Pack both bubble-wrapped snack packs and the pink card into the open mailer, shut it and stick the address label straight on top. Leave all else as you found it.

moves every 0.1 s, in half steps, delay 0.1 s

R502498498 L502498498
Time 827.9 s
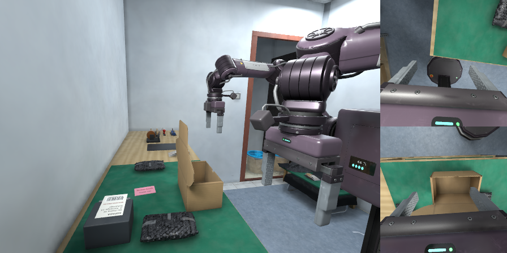C511 R527542439500600500527500404110e602474454 L547551322500600500473500596110e619477292

R502496498 L502496498
R504488499e494490497 L504490499e495492503
R504478499e494480497 L504480499e496482501
R504470499e494472497 L504470499e496474501
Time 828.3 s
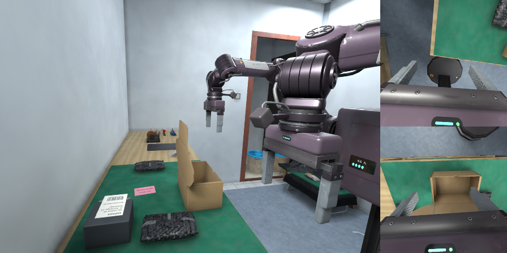C511 R527540439500600500527500404110e602473454 L547549322500600500473500596110e619476292

R504462499e495466495 L504464499e495468503
R502452498e493460493 L502454498e497462508
R502450498e494458491 L502450498e498458510
R502452498e494458491 L502452498e497460508
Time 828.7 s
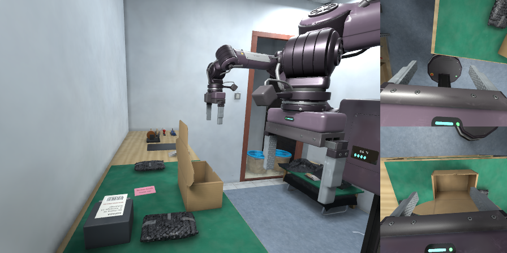C511 R527531439500600500527500404110e602466454 L547540322500600500473500596110e619468292

R502456498e495460495 L504458499e495462503
R504456499e495460495 L504458499e495462503
R504460499e494462497 L502460498e495462503
R502460498e494460497 L502460498e495462505
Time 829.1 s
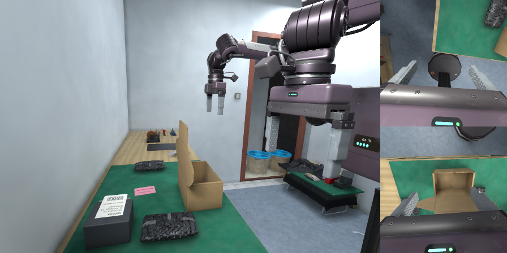C511 R527521439500600500527500404110e602456453 L547530322500600500473500596110e619458292

R502458498e493460495 L504458499e495462505
R504458499e492462497 L504460499e495462503
R505458497e494460497 L502460498e495462503
R505456497e495458495 L502456498e495460505
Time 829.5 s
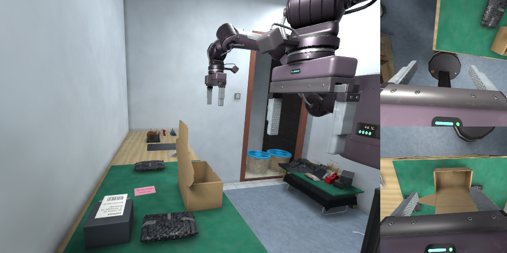C511 R527512439500600500527500404110e602447453 L547521322500600500473500596110e619449292

R502456498e493458495 L504456499e495460505
R502456498e493460495 L504456499e495460503
R504456499e493460495 L502458498e495462503
R504456499e495460495 L502458498e495462505
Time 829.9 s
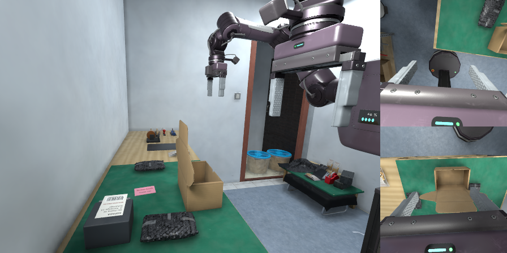C511 R527502439500600500527500404110e602437453 L547511322500600500473500596110e619440292

R502458498e495460495 L504460499e495462503
R502458498e493460495 L504458499e495462503
R504460499e492462497 L504460499e495462503
R504460499e494462497 L504460499e495462503
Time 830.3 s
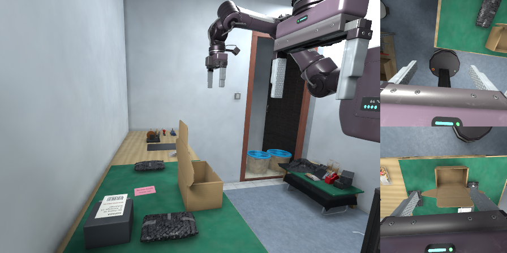C511 R527493439500600500527500404110e602428453 L547502322500600500473500596110e619430292

R504458499e494460497 L503460496e495462503
R505458497e492460497 L503460496e495462503
R505462497e492462499 L504462499e493464503
R502470498e491466502 L504470499e492466499
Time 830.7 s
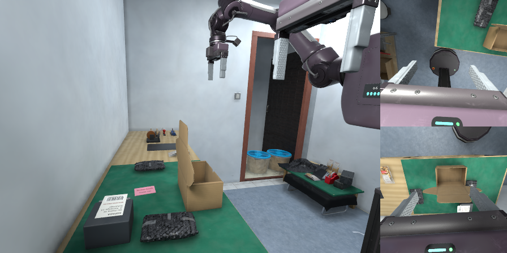C511 R527484439500600500527500404110e602419453 L547493321500600500473500596110e619421292

R502478498e492476499 L504480499e494478501
Re493490495 L504490499e495492503
hold
R504496499
hold
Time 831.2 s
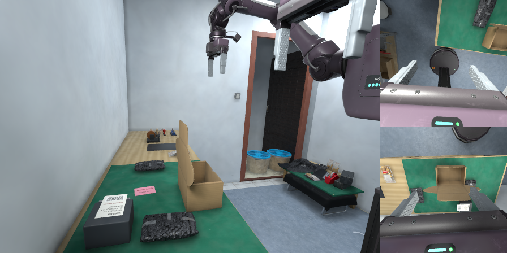C511 R527481439500600500527500404110e602414454 L547490322500600500473500596110e619416291

hold
hold
B501498500
B503492499
B506484498
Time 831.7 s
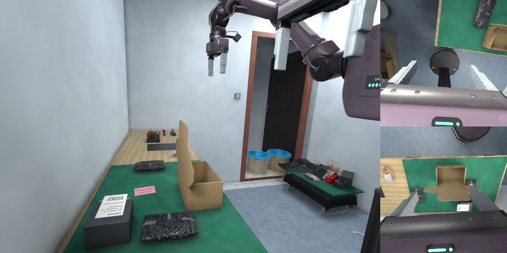C511 R527481439500600500527500404110e602414455 L547490322500600500473500596110e618416292

B509476497
B511470496
B514463496
B516458495
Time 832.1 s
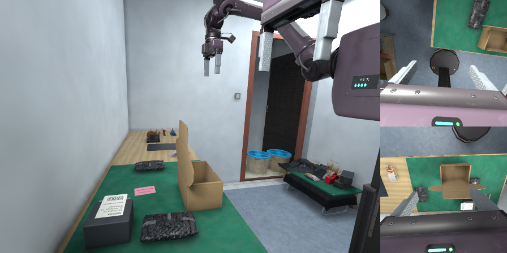C511 R522481448500600500526500404110e596414463 L541490330500600500474500596110e611416301

B518453495
B519449494
B519447494
B520446494
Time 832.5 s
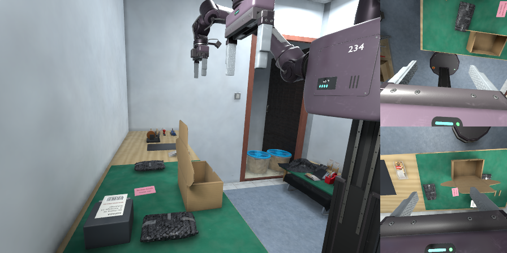C511 R510481469500600500525500403110e585414482 L527490351500600500475500597110e597416319

B520445494
B520445494
B519448494
B519451494
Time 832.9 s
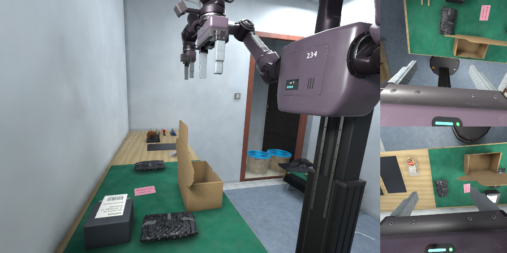C511 R496481494500600500523500403110e572414505 L511490375500600500477500597110e581416342

B517455494
B515460495
B513466496
B510473497
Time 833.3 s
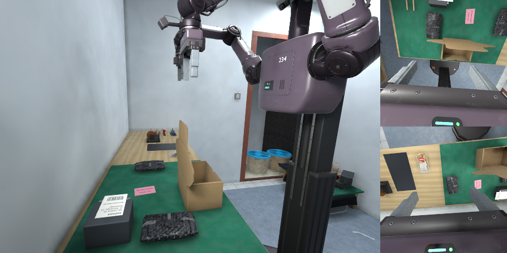C511 R487481512500600500521500402110e562413524 L499490394500600500479500598110e568416361

B508480498
B505487499
hold
hold
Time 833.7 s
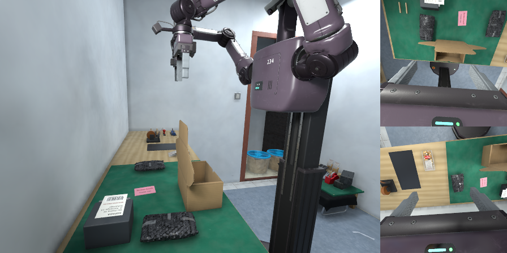C511 R481481524500600500521500402110e557413533 L492490405500600500479500598110e562416369

hold
hold
hold
hold
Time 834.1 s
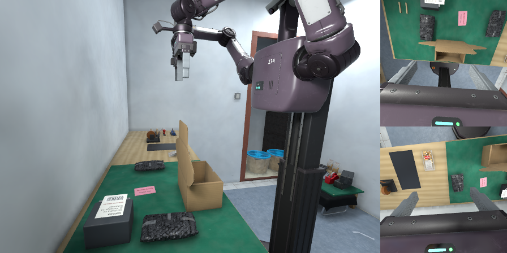C511 R481480523500600500521500402110e556413533 L493490404500600500479500598110e562416370

R502510500496500504500
R505520494491500509500e515514532
R507538489482500514500e528532557
R506558485478500520500e533558584
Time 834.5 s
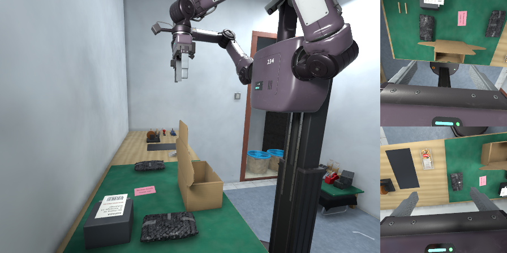C511 R480484523497600496521497402110e559415538 L492490405500600500480500598110e562416370

R502574484473500523500e535570586
R496582483473502523500e531584580
R492590479473502521500e518600572
R489592473475500521500
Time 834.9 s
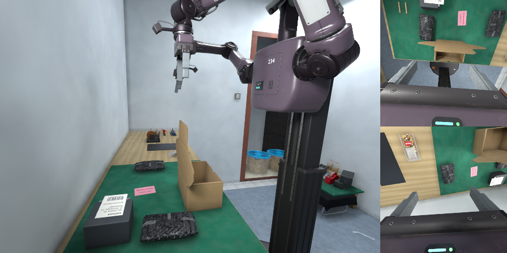C511 R480500520482596478522482404110e567431556 L493490405500600500480500598110e562416370

R485592470482498520500
R483592470484500516500
R483590470486500515500
R481590470490500513500 L504498496
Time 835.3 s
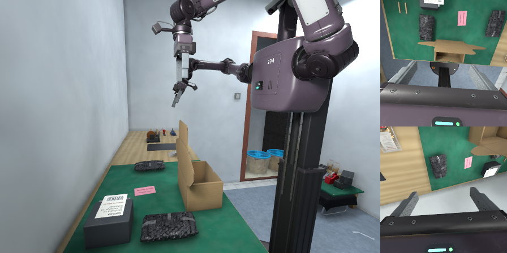C511 R476521514469587462525470408110e569454568 L492490405500600500479500598110e562416370

R477590473495500509500
R475590473499500508500e472656495
R475592473e472646479
R472586467506500503500
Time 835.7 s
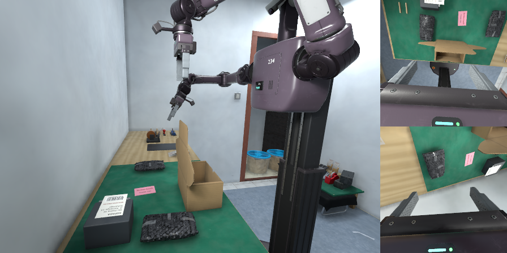C511 R470542508462583458528467410110e564478568 L492490405500600500479500598110e562416370

R468584464510500499500
R464584462512500497500
R462582460515498496500
R460580459519498494500
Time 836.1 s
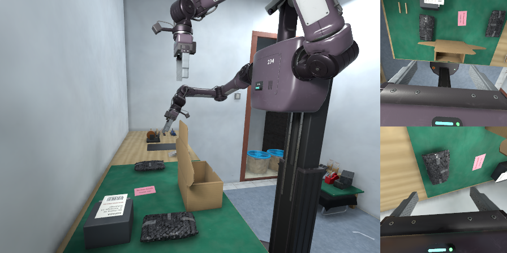C511 R462561500463585463528472408110e555501559 L492490405500600500480500598110e562416370

R458576461523500491500
R460576463525500489500
R463574470528500487500
R468570476530500485500
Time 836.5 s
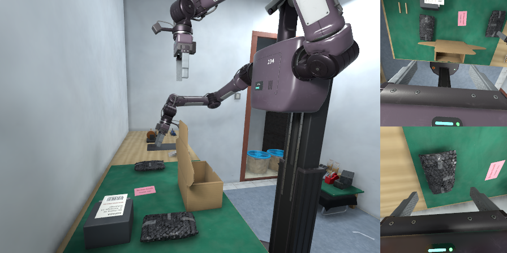C511 R452580491470592476528485405110e540512542 L492490405500600500479500598110e562416370

R479552488523500489500
R492532497515502494500
R502514504
R504502502502500500500
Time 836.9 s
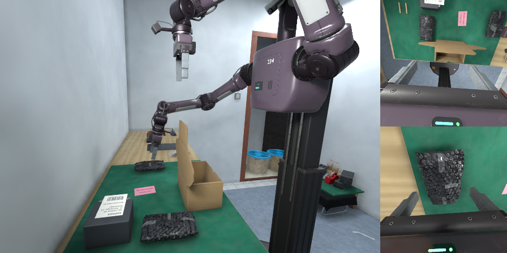C511 R447592487479597493528499404110e529513526 L492490404500600500479500598110e562416370

hold
hold
R502498498
hold
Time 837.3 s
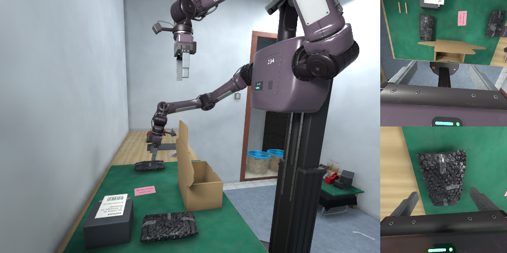C511 R447593488479597493528500404110e529513525 L493490405500600500479500598110e562416370

R504496498
R506496497
hold
hold
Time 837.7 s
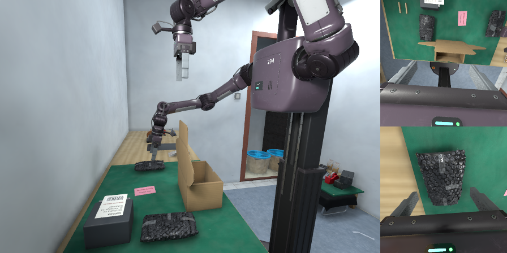C511 R447593487479597493528500404110e529513526 L492490405500600500479500598110e562416370

hold
R498510498
R494524497
R492538495
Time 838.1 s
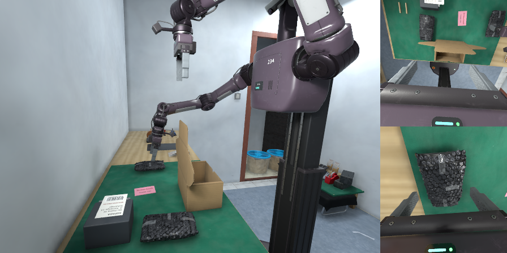C511 R447595487479598494528500404110e529513525 L492490405500600500479500598110e562416370

R491546495
R492546495
R494540497
R496530498
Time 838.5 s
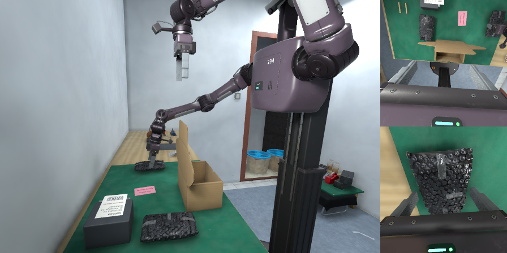C511 R444605486479598493528500404110e527515519 L492490405500600500479500598110e562416370

R498520498
R500510498
hold
hold
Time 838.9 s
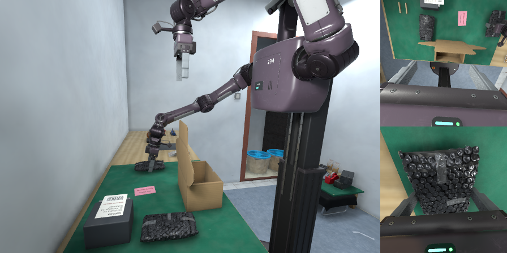C511 R443610486479597493528500404110e526515514 L492490405500600500479500598110e562416370

hold
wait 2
R506496499
hold
hold
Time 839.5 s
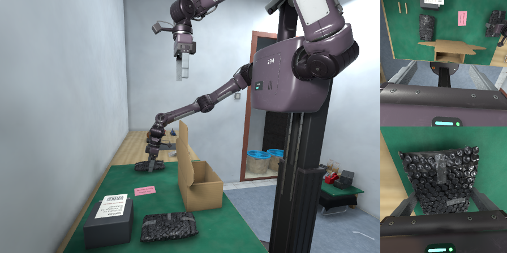C511 R443610486479597493528500404110e526515514 L492490405500600500479500598110e562416370

hold
R504496498500500500460
R504496498500500500460
R504496498500500500460
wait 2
R504498498500500500466
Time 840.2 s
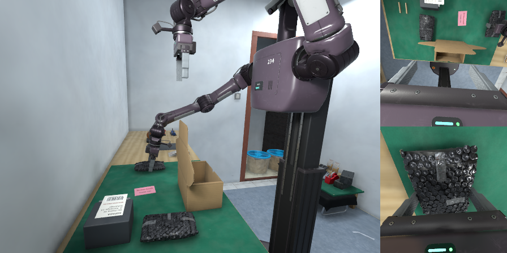C511 R443610486479598493528500404096e526515514 L492490405500600500479500598110e562416370

hold
hold
R504496500500500500497
hold
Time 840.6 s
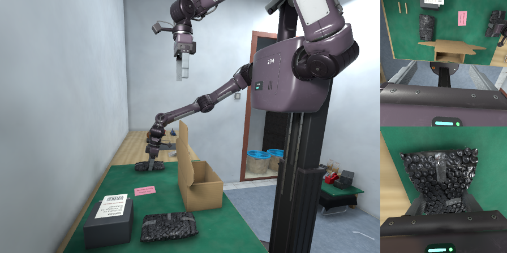C511 R443610486479598493528500404068e526515514 L492490405500600500479500598110e562416370

R502492498
R504482498
R514466502502496500500
R534452506502488500500
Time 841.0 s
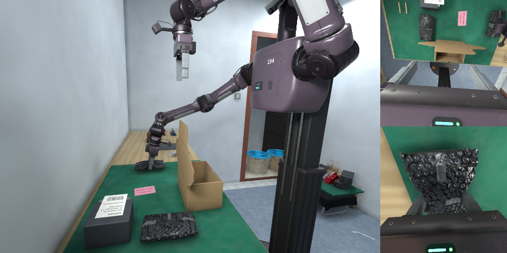C511 R444607486479598493528500404068e526515515 L492490405500600500479500598110e562416370

R559452511502478500500
R585462518502468498500
R603472518504464496500e544490577
R609474514504462496500
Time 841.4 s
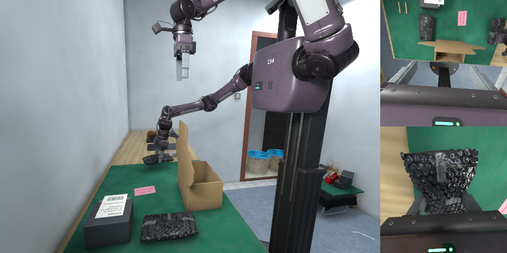C511 R458598490481598492546502411068e534515531 L492490405500600500479500598110e562416370

R608474510502462496500
R608474506500462496500
R609470500500464498500
R605464494502464498500
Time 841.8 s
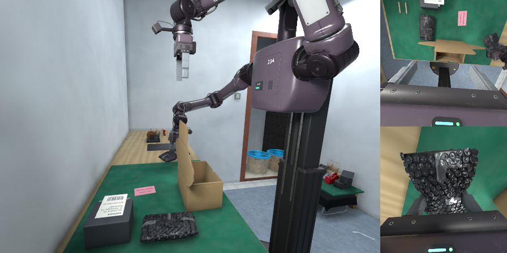C511 R479593492485598490567502426068e545511547 L492490405500600500479500598110e562416370

R604458484502464498500
R602456473500466498500
R593454460500466498500
R586450447500466498500e492484503
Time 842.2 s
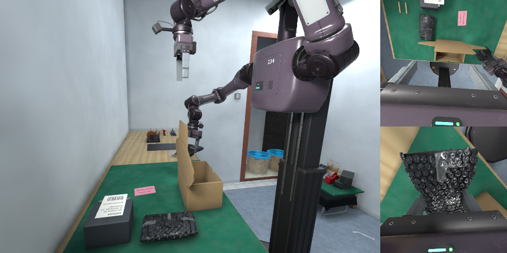C511 R501585489488598487584503446068e553503557 L492490405500600500479500598110e562416370

R574450434498468498500e469486488
R559452420498468498500e447496470
R543460406498468500500e427506448
R526468396498470500500e413504430
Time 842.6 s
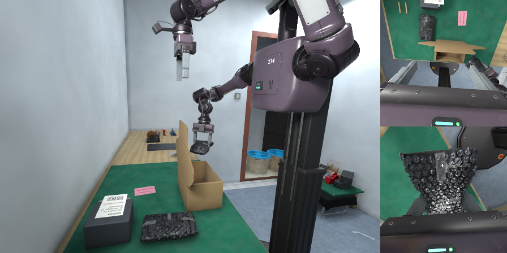C511 R519573473493598484596502472068e547500555 L492490405500600500479500598110e562416370

R508476392498470500500e409496415
R494486391498470502500e414486408
R484494394498472502500e424476407
R476500395498474502500e432466406
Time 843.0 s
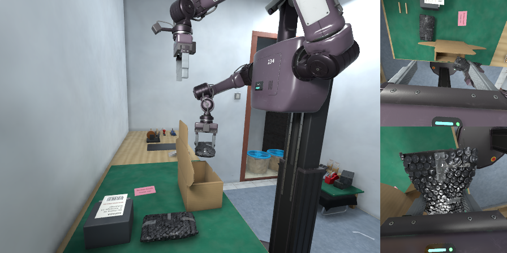C511 R519569449496598481600503495068e528500537 L492490405500600500479500598110e562416370

R471510396496474502500e442458407
R467518402496474502500e458470411
R469522420496478504500e476492427
R482526450496484502500
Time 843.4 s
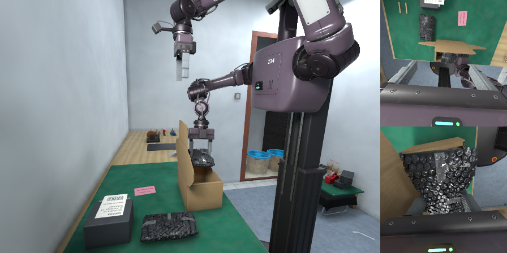C511 R512572427499598479599504515068e515492516 L492490404500600500479500598110e562416370

R491520475498492502500
R499506492498498502500
R502498500
R502498502
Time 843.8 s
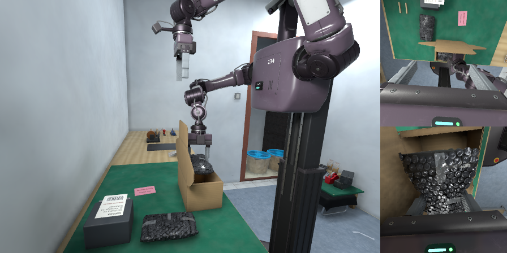C511 R510576422500597477598505521068e514493509 L492490404500600500479500598110e562416370

hold
hold
hold
R502500500
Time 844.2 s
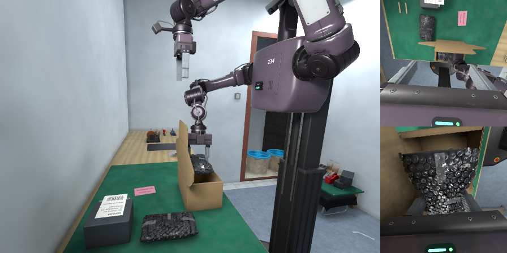C511 R510576422500597477598505520068e514494510 L492490404500600500479500598110e562416370

hold
hold
R502498500
hold
hold
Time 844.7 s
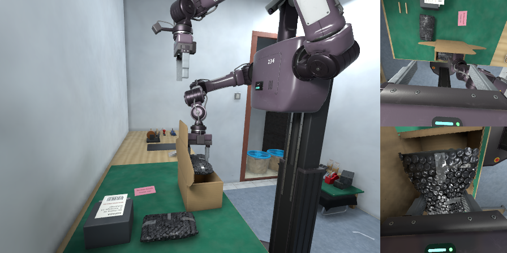C511 R510576422500597477598505520068e514494510 L492490405500600500479500598110e562416370

R502498500
R502502500
R502516500500498500500
R502536500
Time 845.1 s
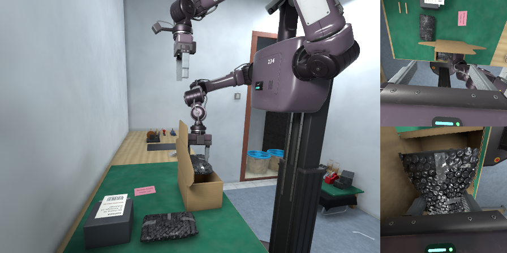C511 R510577422500597477598505521068e514494510 L492490405500600500479500598110e562416370

R502554500
R502566498
R500566500
R502560500
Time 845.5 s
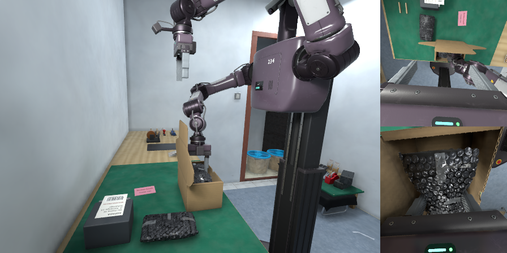C511 R510588422500597477598505521068e516499508 L492490405500600500479500598110e562416370

R502552500
R502548500
R502544500e506514487
R502538500
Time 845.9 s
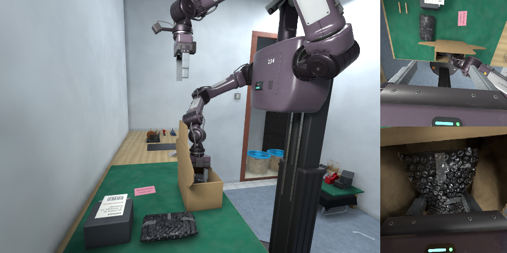C511 R509602422500597477598505521068e518505506 L492490405500600500479500598110e562416370

R502528500
R502520500
R502510500
hold
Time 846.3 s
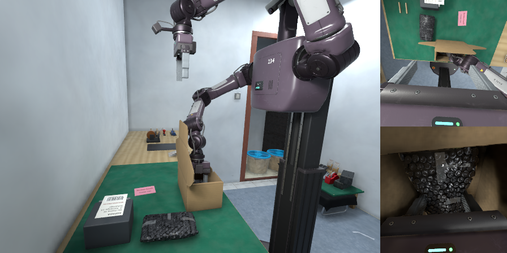C511 R509608421500597477598505521068e519507504 L492490404500600500479500598110e562416370

hold
hold
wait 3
R502498500500500500524 L506502497500506500500
L511506491500514502500
